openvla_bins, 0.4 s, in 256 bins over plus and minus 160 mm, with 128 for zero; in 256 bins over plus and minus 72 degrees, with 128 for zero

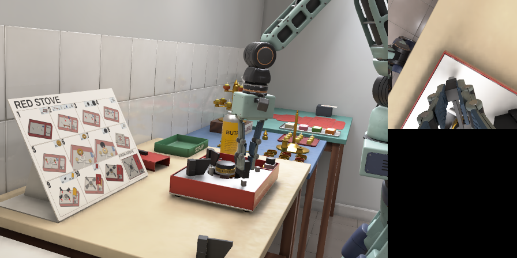R 139 87 1112, -10 98 19, -92 -1 -40, 18. Base. Camera 1236, 8 -98 -19

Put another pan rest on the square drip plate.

128 134 129 128 128 128 17 128 128 128
